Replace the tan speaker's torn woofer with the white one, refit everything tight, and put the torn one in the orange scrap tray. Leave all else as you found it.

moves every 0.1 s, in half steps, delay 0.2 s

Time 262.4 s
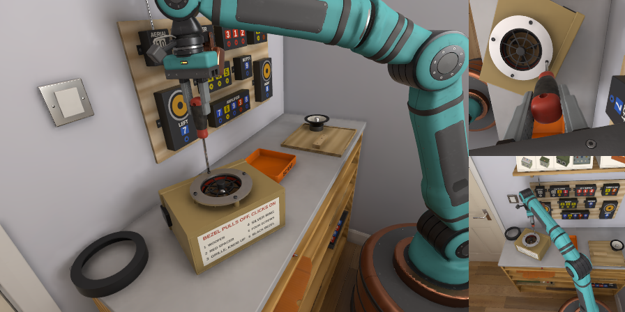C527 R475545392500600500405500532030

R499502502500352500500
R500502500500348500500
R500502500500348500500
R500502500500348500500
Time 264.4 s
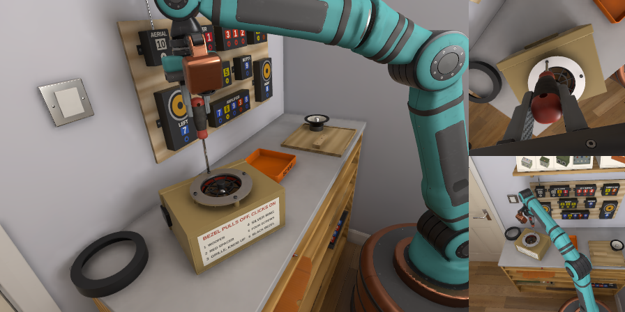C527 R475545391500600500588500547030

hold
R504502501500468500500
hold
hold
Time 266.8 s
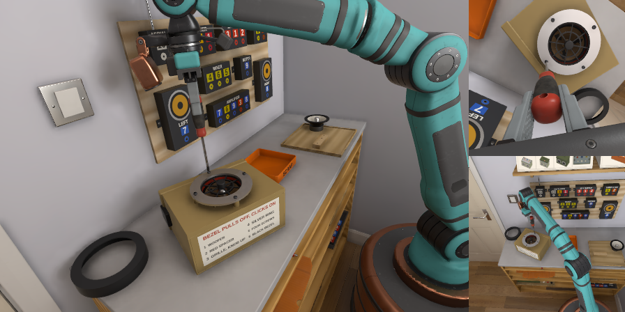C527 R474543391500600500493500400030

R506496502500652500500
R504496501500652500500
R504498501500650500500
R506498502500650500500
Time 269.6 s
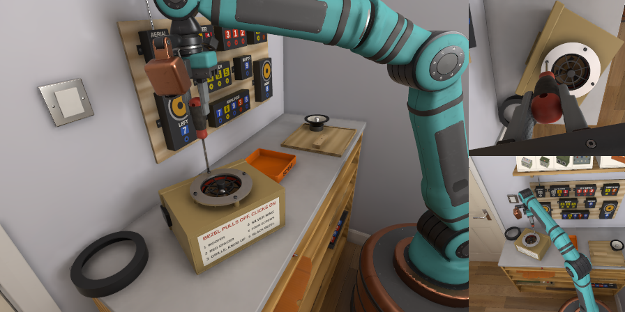C527 R474544391499600500597501476030

R506502502501346498500
R506502502500346500500
R505502504500350500500
R503502503501386498500
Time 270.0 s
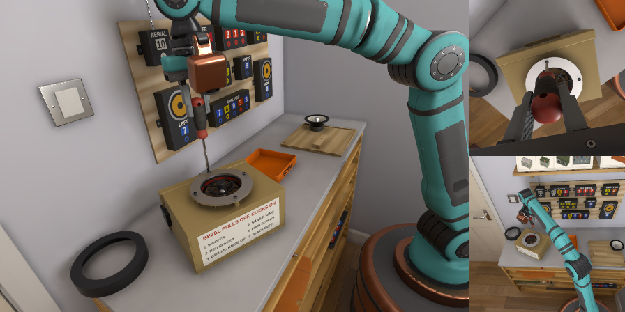C527 R475544391500600500583500556030

R502502501501430498500
R502502501
hold
hold
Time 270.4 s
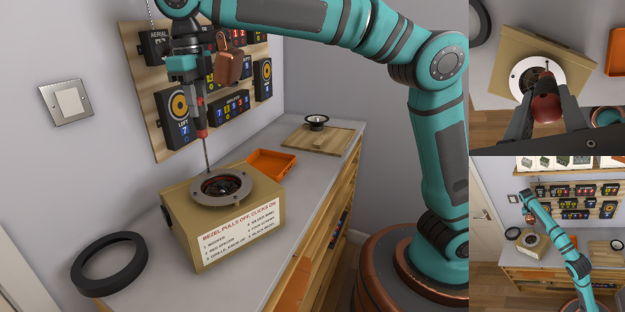C527 R475544391500600500539500592030

hold
R504494501
R504488501500506500500
R504486501500544500500
R504486501500590500500
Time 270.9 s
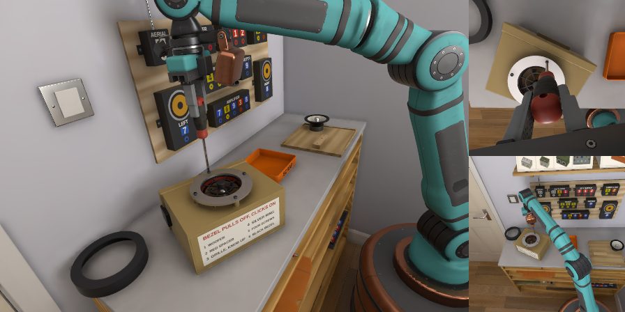C527 R475544391500600500536500593030

R502492501500626500500
R500496500500642500500
R500496500499648502500
R500496500499648502500
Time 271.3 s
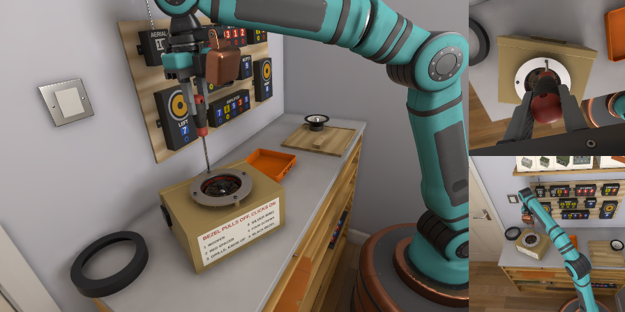C527 R475543391501600500575499566030

R502496501499650502500
R501496503500650500500
R501498503500650500500
R501498503500650500500
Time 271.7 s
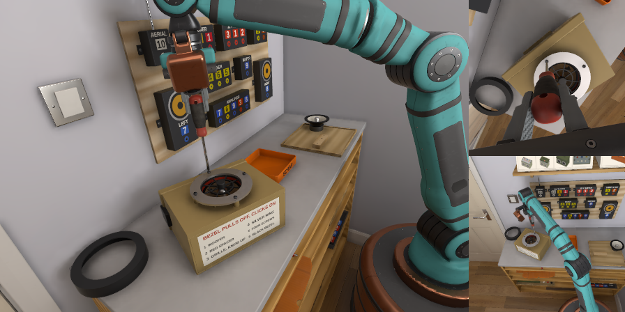C527 R474543391500600500600500501030

R503498503500650500500
R503496503502650501500
R503496503502650501500
R503496503502650501500
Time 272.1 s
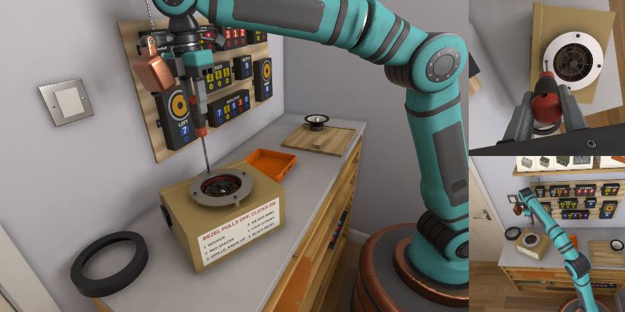C527 R474543391501600500569499427030

R504496501499650502500
R504496501499650502500
R506496502500650500500
R506498502500650500500
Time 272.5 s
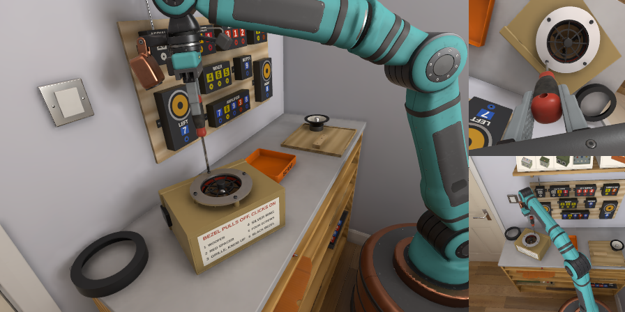C527 R474543391500600500483500402030

R506498502501650498500
R506498502500650500500
R506496502500650500500
R504496501500650500500
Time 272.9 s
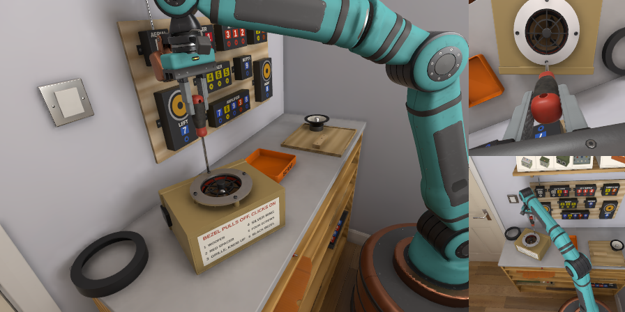C527 R474543392500600500422500438030

R504498500501646498500
R504504500501610498500
R504510501501560498500
R504508501500486500500
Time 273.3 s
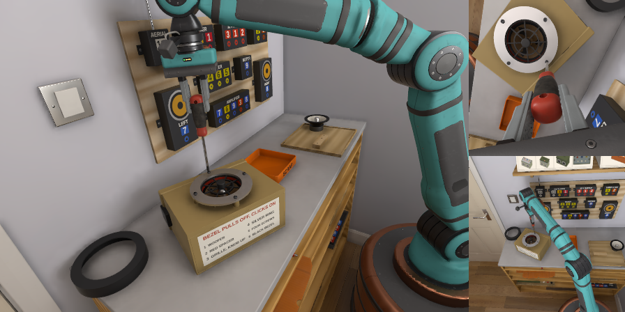C527 R475543392500600500401500515030

R502504501500424500500
R499502502500380500500
R499502502500360500500
R499502502500352500500
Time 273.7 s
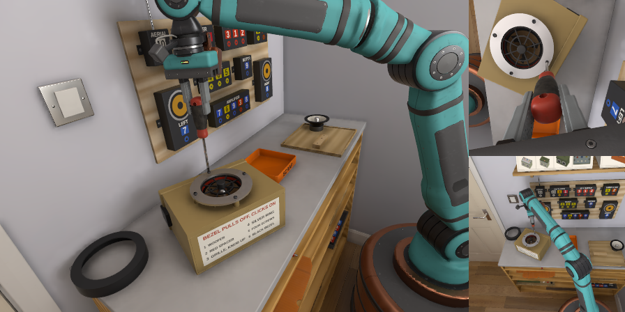C527 R475544392500600500403500525030

R500502500500348500500
R500502500500348500500
R501502498500348500500
R503502499498348499500
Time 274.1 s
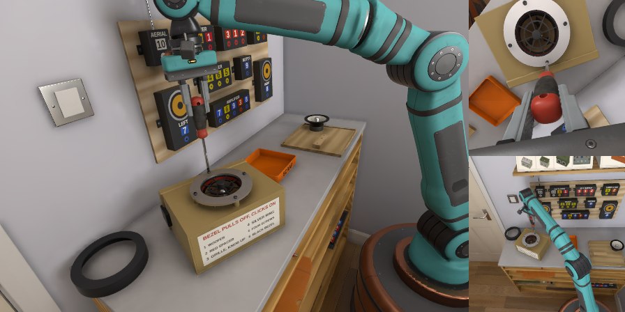C527 R474544392500600500413500450030

R503502499498346499500
R503502499498346499500
R503502499498348499500
R503502499498348499500
